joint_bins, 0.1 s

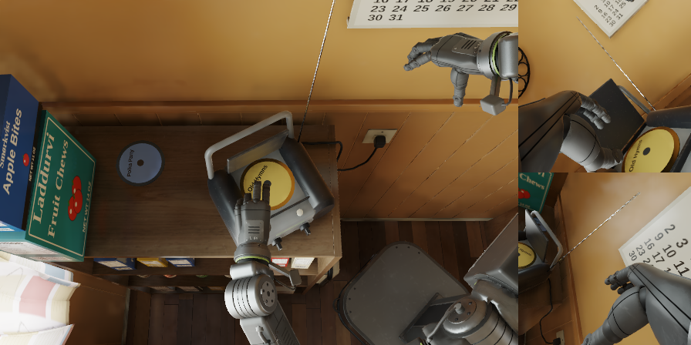R joints 164 12 -115 84 -52 81 -119, 411 10 389, 0 0 -100, 100 0 0, 81, tips 13 -10 103, 18 89 104, 3 90 105, -11 90 102, -24 88 86. L joints 22 69 4 107 115 -51 -33, 513 309 182, 46 -48 -75, -52 54 -66, 38, tips 12 -15 105, 20 -65 106, 5 -65 105, -8 -34 55, -18 -32 50. Torso joints 880. Camera 332 474 1056, 24 -22 -95, -71 -71 -2

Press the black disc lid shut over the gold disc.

128 128 128 128 128 128 128 255 128 128 128 128 128 128 128 128 128 128 128 128 128 128 128 146 125 116 123 121 130 135 220 128 133 128 128 124 128 128 123 127 128 128 128 128 128 128 128
